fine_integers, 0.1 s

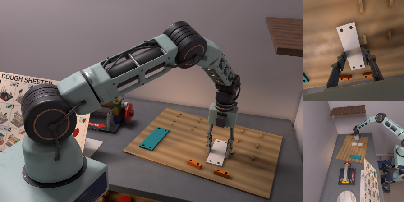R 600 -255 830, 0 -1 -100, 9 -100 1, 57. Base. Camera -392 -474 1509, 80 41 -44, 47 -88 2
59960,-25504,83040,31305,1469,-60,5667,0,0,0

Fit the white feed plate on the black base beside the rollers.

59981,-25459,83639,31302,1456,-55,4745,-1,14,5
